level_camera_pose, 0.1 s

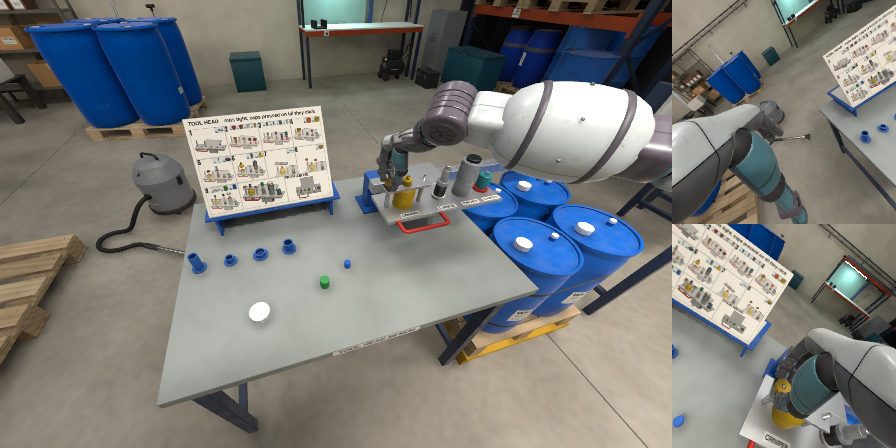R 151 388 580, -1 100 5, -28 -5 96, 23, tips 21 36 154, 34 79 154, 8 79 154. L -648 212 267, 0 100 1, 25 1 -97, 119, tips 21 14 152, 30 -130 154, 6 -130 154. Base. Head -14 44. Camera 646, 0 69 72, 100 0 0
R538597395499600505472495596023t500500500i500500500m500500500 L338553317500600501525501403119t500500500i500500500m500500500 B500500500 E500500

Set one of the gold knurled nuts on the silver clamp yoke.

R538598395499600505472495596023
